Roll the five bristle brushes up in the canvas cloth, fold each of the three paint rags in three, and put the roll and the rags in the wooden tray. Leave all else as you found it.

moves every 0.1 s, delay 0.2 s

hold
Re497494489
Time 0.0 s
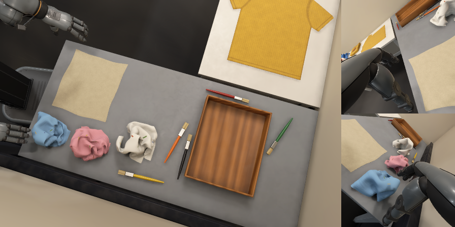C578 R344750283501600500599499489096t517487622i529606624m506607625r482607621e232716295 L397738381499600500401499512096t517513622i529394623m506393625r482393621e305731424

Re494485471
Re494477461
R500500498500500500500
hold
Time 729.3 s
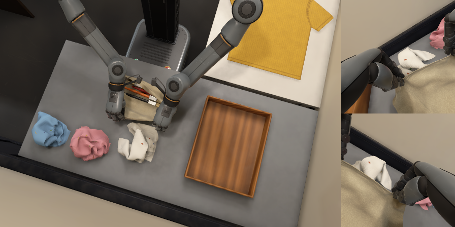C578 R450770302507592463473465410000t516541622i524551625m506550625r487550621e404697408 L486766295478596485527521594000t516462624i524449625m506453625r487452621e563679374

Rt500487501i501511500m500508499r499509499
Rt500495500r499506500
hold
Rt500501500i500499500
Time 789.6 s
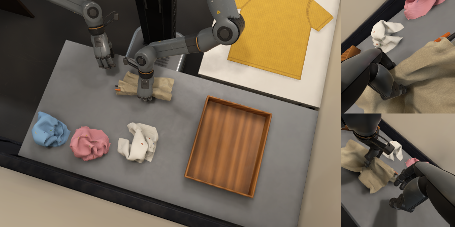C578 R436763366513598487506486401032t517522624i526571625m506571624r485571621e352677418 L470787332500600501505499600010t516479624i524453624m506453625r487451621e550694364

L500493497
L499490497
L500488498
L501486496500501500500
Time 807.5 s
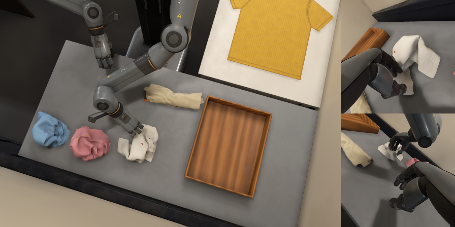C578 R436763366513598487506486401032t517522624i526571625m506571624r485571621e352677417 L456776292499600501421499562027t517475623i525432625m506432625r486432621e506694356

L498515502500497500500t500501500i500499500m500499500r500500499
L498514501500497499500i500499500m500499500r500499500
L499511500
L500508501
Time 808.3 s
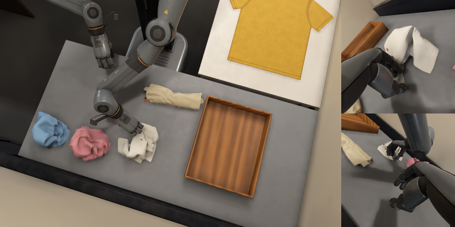C578 R436764366513598487506486401032t517522624i526571625m506571624r485571621e352677417 L455786293500600500418500557025t517474623i525432624m506432624r486432621e493696362

L500503500
L500503500500500501500
Lm500500501
hold
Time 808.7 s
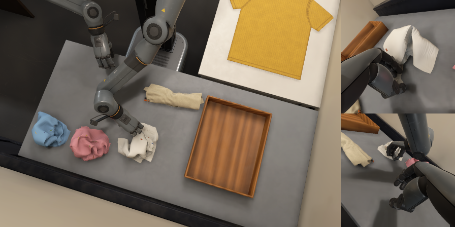C578 R436763366513598487506486401032t517522624i526571625m506571624r485571621e352677417 L456787293501600500418501557025t517474623i525433624m506433624r486433621e491695364

Lt500498501i500501501m500502501r500503500
Lt500496500i500503500m500504500r500505500
Lt500495500i500504500m500505500
Lt500495500i500505500m500505500r500505500
Lt500495500i500504500m500505500r500505500
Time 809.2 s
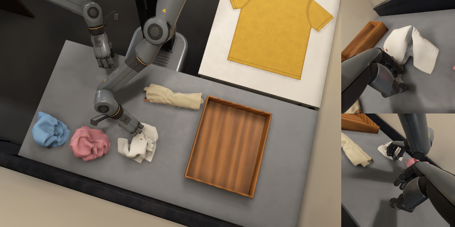C578 R436763366513598487506486401032t517522624i526571625m506571624r485571621e352677417 L456787292501600500418501557022t517473624i525434625m506434625r486435621e491695363

Lt500495500i500505500m500505500r500505500
Lt500494500i499505500m500505500r500505500
Lt500493499i500505500m500505500r500506500
Lt500493499i499506500m500505500r501506500
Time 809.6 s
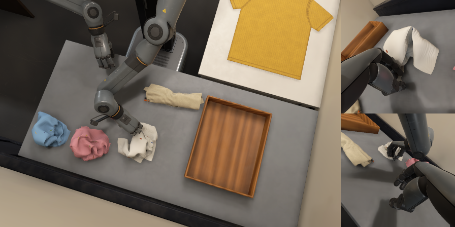C578 R436763366513598487506486401032t517522624i526571625m506571624r485571621e352677417 L456787292500600500418501557015t517470624i525439625m506438625r486440621e491695363

Lt500492499i499506500m500501500r501506500
Lt499498500i499507500r501506499
Lt499501500i499507499r501506499
Lt500494498i500505498m500502500r500504499
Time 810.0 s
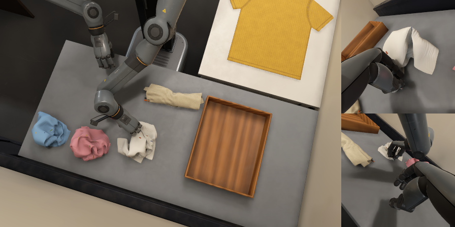C578 R436763366513598487506486401032t517522624i526571625m506571624r485571621e352677417 L456787292500600500418501557002t517463624i524445625m506444625r487446622e491695363

Lt501484494i499509496m500505499
Lt503475490i499512494m500507498r500502500
Lt504473489i499512494m500507497r500502500
Li499512494
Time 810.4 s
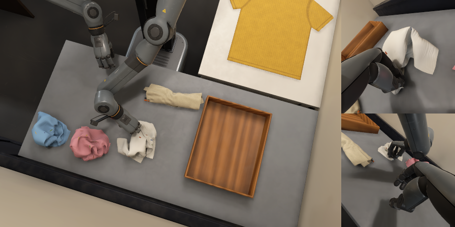C578 R436763366513598487506486401032t517522624i526571625m506571624r485571621e352677417 L456787292500600500418500557000t517462624i524452624m506445624r487450621e491695363

Li499513494m500503499
Lt505476489m500503499
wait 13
L500500502
L501498502
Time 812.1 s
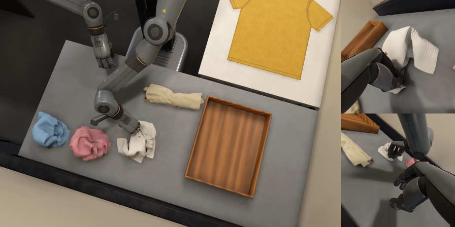C578 R436763366513598487506486401032t517522624i526571625m506571624r485571621e352677417 L456787292500600500418500557000t514458623i524452624m506450622r487452621e491695363

L502494502
L502490502
L503488502
L503488502m500504498
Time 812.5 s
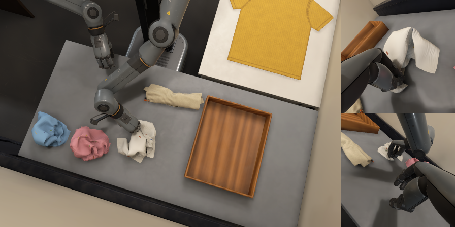C578 R436764366513598487506486401032t517522624i526571625m506571624r485571621e352677417 L456785293500600500418500557000t514458623i524453624m506450623r487452621e495696362

L502491501e510497493
L501494501e506497495
L500497500e502499498
Le500500499
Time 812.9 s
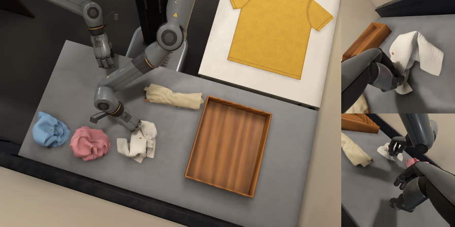C578 R436763366513598487506486401032t517522624i526571625m506571624r485571621e352677417 L457781294500600500418500557000t514458623i524453624m506449623r487452621e502696359

hold
Li499511494r500496500
Li499511494
L500499500t505479491i499509495m500503499r500497500
L500498501t504487495i500504497m500501500
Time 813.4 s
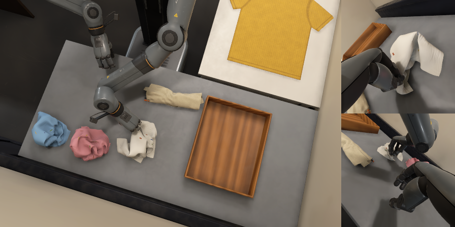C578 R436763366513598487506486401032t517522624i526571625m506571624r485571621e352677417 L457780294500600500418500557000t514458623i524453624m506449623r487451621e503695358

L500496502t502495498i500500499m500498501
L500493503t501500500i500500499m500498501
L500491503i500501500
L500491504
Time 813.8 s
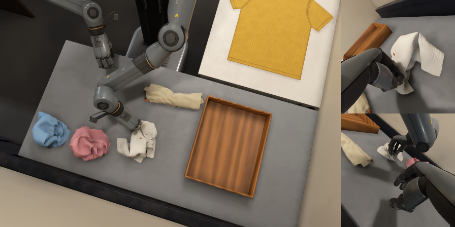C578 R436764366513598487506486401032t517522624i526571625m506571624r485571621e352677417 L457779294500600500418500557000t515457622i524448624m506448624r487449621e504695358

L499491504
L500493503
L500495502
hold
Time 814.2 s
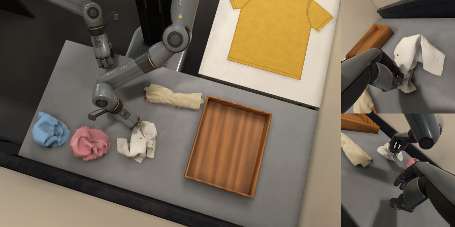C578 R436764366513598487506486401032t517522624i526571625m506571624r485571621e352677417 L457775296500600500418500557000t515458623i524448625m506447624r487449621e507695357

L499499500t501498499
Lm500501500
hold
Rt500498500i500502500m500502500r500502500
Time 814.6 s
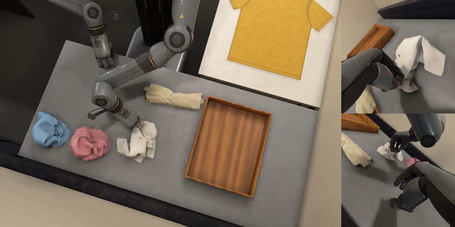C578 R436764366513598487506486401032t517522624i526571625m506571624r485571621e352677417 L457774296500600500418500557000t515458623i524448625m506447624r487449621e508695356

Rt500493500i501507500m500507500r499507500 L503497501500503500500t500504500i500496500m500495500r499494501
L506493501499506501500t500516501i502481502m500484501r499488500
Rm500504500 L511489501498510503500t500523501i502480501m500481500r498478500
L514485502497514504500i502482500m500485500
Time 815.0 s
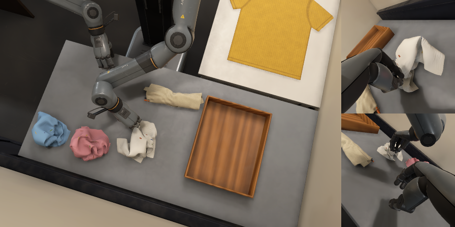C578 R436764366513598487506486401040t517519624i526575625m506576625r485575621e352677417 L457773296500600500420500559000t516460622i524446625m506445624r487445622e509695356

L516483503497516503500t501511500m500491500r499488500
L515482503497516503500t501504500i500496499e542488496
L514482503497516503500t501501500
R500500499 L514483502497516504500i500500499
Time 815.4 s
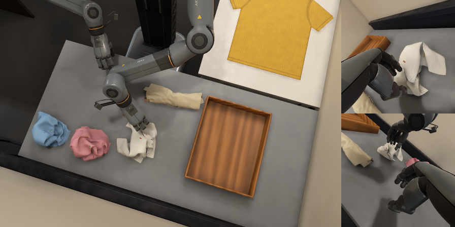C578 R436763366513598487506486401046t517516624i526578625m506578625r485578621e352677417 L463766297494600496434499575039t516481623i526425626m506426625r485425621e526693355

R501500494501501500500 L516486502498516505500
R503499488501502500500 L518488501499515505500
R505499482502502500500 L518491500499515505500
R505500478503502500500 L519494500500516506500
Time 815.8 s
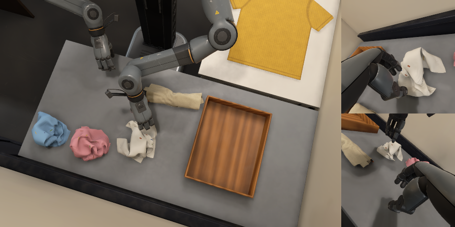C578 R437764364513598488505487401046t517516624i526578625m506578625r485578621e352677416 L469759298486599494454499589040t517482623i526425625m506425625r485425621e544687355

R505500476503503499500e509499483 L519494499500516506500e533479510
R505499475502503499500e510498482 L519494499499515506500e530478510
R506499475502503500500 L519494500499515506500
R506499477503503500500 L520495500500515506500
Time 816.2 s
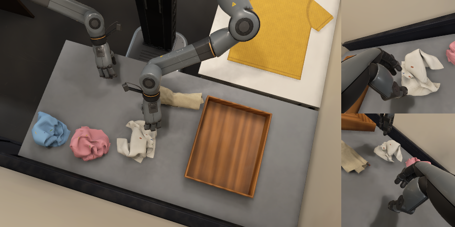C578 R439764356513599491502490400046t517516624i526578625m506578625r485578621e355677410 L476756298478598497474498596040t517482623i526425624m506425625r485425621e559680359

R505499477503503499500 L520494499500516507500
R505500476502503499500 L519494500500516507500
R506499475502503500500 L519494500500515506500
R505500476503503500500e513497483 L518494499500515506500
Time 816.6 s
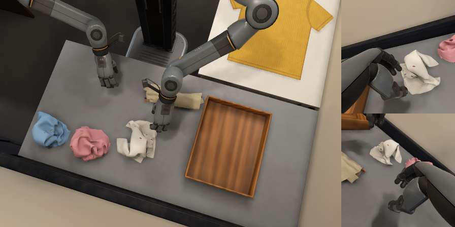C578 R442763344514599495497495400046t517516624i526578625m506578625r485578621e360677404 L485753298468595503501497600040t517482623i526425624m506425625r485425621e570671365

R506500474502503500500e514497483 L518495499500515506500
R507502472502503500500e516499483 L518496498500513507500
R511505466501502500500e522504482 L516497498501510507500
R513509461500502500500e527508482 L515499498502506506500
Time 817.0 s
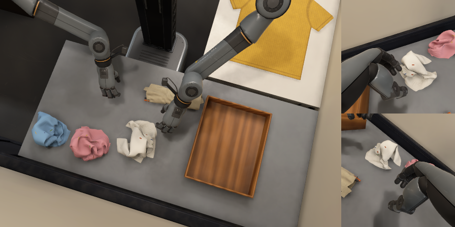C578 R444764335514599498493499400046t517516624i526578625m506578625r485578621e365677397 L492751298462592509521499598040t517482623i526425624m506425625r485425621e575663368

R515511456499503500500e533509481 L514499497502504506500
R515511455498503500500e537510482 L514500497502503507500
R516511455498503500500e540510484 L514500497502503507500
R515511458 L513500498502503506500
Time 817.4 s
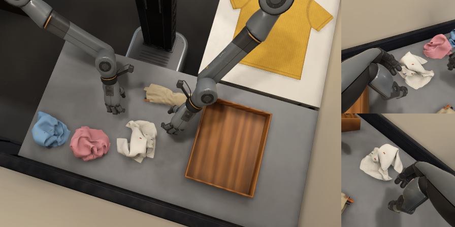C578 R451768315514599498489500401046t517516624i526578625m506578625r485578621e377679388 L499750297453587516532500595040t517482623i526425624m506425625r485425621e576657368

R512509467499502500500 L510500498502502504500
R508505477 L507500499501502503500
R503502489 L503500500
hold
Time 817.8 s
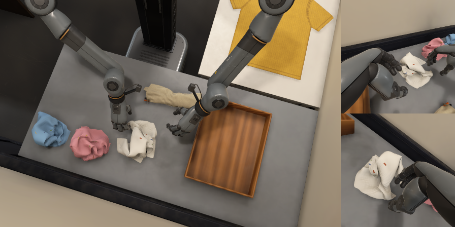C578 R457773299514599497486499401046t517516624i526578625m506578625r485578621e395683383 L505750296447582520536500593040t517482623i526425624m506425625r485425621e576655367

hold
hold
hold
hold
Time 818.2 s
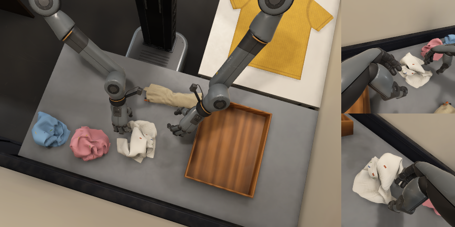C578 R457773297514599496486498401046t517516624i526578625m506578625r485578621e398684382 L505750296447582521537500593040t517482623i526425624m506425625r485425621e575655367

R500504500
R499508500499500500500
R499513501
R499516501
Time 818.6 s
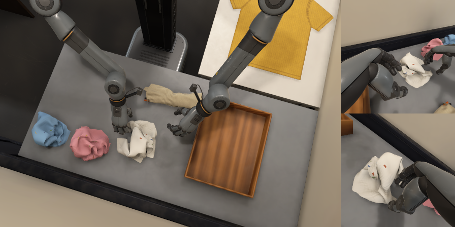C578 R457774297513599496486498401046t517516624i526578625m506578625r485578621e398685382 L505750296447582521537500593040t517482623i526425624m506425625r485425621e575655367

R500517501
R500516501
R500513501
R499509500
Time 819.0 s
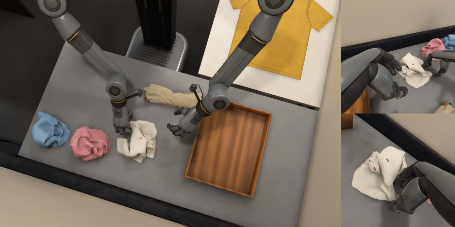C578 R457781297514599496486498401046t517516624i526578625m506578625r485578621e402689384 L505750296447582521537500593040t517482623i526425624m506425625r485425621e575655367

R499507500
R500506501
R500504500
R499503500e503499499
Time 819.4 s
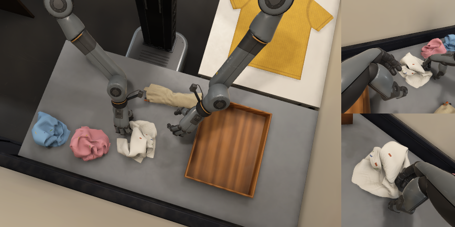C578 R457785297514599495486497401046t517516624i526578625m506578625r485578621e406692386 L505750296447582521537500593040t517482623i526425624m506425625r485425621e575655367

hold
hold
R500501500
hold
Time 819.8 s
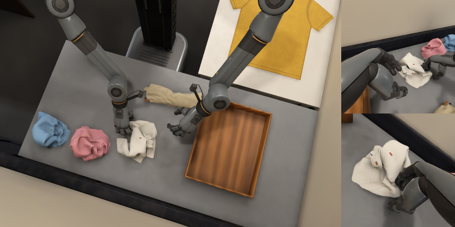C578 R457786297514599495486497401045t517516624i526578625m506578624r485578621e407692386 L505750296447582521537500593040t517482623i526425624m506425625r485425621e575655367

Rt500505500i500496500m500497500r500497500
Rt500507500i499494500m500495500r500495500
Ri499494500
Rt500506499i499494499m500495500r500495500
Rt500505499i499494499m500495500r500495500
Rt500505500i499494500m500495500r500495500
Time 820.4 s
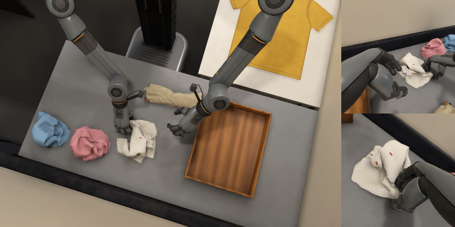C578 R457786298514599495486497401037t517520624i526573625m506574624r485574621e407692386 L505750296447582521537500593040t517482623i526425624m506425625r485425621e575655367

Rm500495500r500495500
Rt500503500i500496500m500496500r500495500
Rt500504500i499494500m500496500r500495500
Rt500504500m500496500r500495500
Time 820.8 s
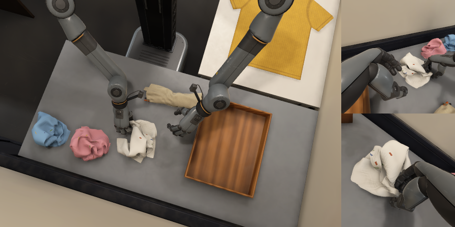C578 R457786297514599495486497401025t517525624i525566625m506569624r486568621e407692386 L505750296447582521537500593040t517482623i526425624m506425625r485425621e575655367

Rt500504500i499495500m500496500r500495500
Rt500504500i499494500m500496501r500495500
Rt500505500i499494500m500496501r500495500
Rt500505500i499493499m500495500r500495500
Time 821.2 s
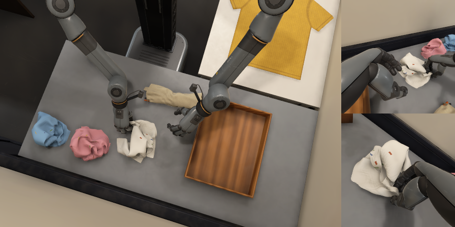C578 R457786297514599495486497401016t517529624i525560625m506564624r486562621e407692386 L505750296447582521537500593040t517482623i526425624m506425625r485425621e575655367

Rt500505500i499493500m500494500r500495500
Rt500505500i499494499m500494500r500495500
Rt500506500i499494499m500495500r500495500
Rt500508499m500494499r500495500
